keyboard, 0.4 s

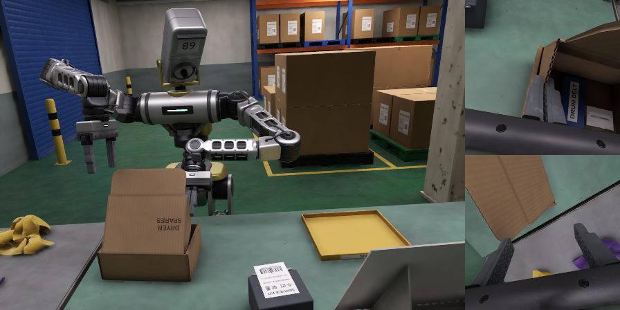R -364 281 848, 2 98 -18, -23 -17 -96, 80. L -144 435 861, -7 65 -76, -100 -3 6, 2. Base. Camera 587, -2 30 95, 100 5 0

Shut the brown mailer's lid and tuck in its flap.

R> d84 f12 s11 i2 q5 j2 L> x2
